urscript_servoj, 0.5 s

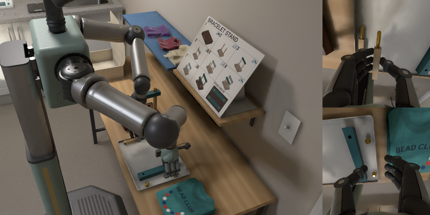R joints 91 65 -122 120 -62 -15 -128, 379 -334 101, 0 0 -100, -1 -100 0, 40, tips 0 -30 145, 23 28 147, 0 28 146, -23 28 147. L joints 82 -5 -116 100 -65 -11 -72, 334 -74 71, -3 -1 -100, 7 -100 1, 10, tips 0 15 144, 23 -13 146, 0 -13 146, -23 -13 146. Torso joints 846. Base. Camera -17 -1105 1113, 33 72 -61, 92 -39 3
servoj([1.5857, 1.1349, -2.1357, 2.1018, -1.0818, -0.2699, -2.2339]) # right
rq_move(174) # right
set_thumb([0.000, -0.030, 0.145]) # right
set_index([0.023, 0.028, 0.147]) # right
set_middle([0.000, 0.028, 0.146]) # right
set_ring([-0.023, 0.028, 0.147]) # right
servoj([1.4267, -0.0792, -2.0259, 1.7429, -1.1345, -0.1956, -1.2622]) # left
rq_move(235) # left
set_thumb([0.000, 0.015, 0.144]) # left
set_index([0.023, -0.013, 0.146]) # left
set_middle([0.000, -0.013, 0.146]) # left
set_ring([-0.023, -0.013, 0.146]) # left
set_torso([0.846])
set_base([0.000, 0.000, 0.0000])

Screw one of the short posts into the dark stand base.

servoj([1.5889, 1.1367, -2.1347, 2.1045, -1.0854, -0.2683, -2.2325]) # right
set_middle([0.000, 0.028, 0.147]) # right
servoj([1.4835, 0.0763, -1.8657, 1.8365, -1.1788, -0.0096, -0.9707]) # left
rq_move(255) # left
set_thumb([0.000, -0.008, 0.132]) # left
set_index([0.023, 0.000, 0.142]) # left
set_middle([0.000, 0.000, 0.141]) # left
set_ring([-0.023, 0.000, 0.142]) # left
set_torso([0.845])
set_base([0.000, 0.000, -0.0003])
